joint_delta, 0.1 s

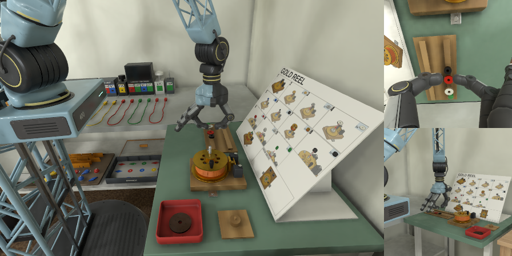R joints 25 35 32 124 -37 30 -133, 587 16 55, 0 0 -100, -98 21 0, 20, tips 0 -23 158, 30 125 157, 0 20 160, -30 125 157. Torso joints 484. Camera 444 -643 420, 9 88 -47, 99 -12 -4

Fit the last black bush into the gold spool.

R498505497500493495499499t500500499i500500500m500500500r500500500
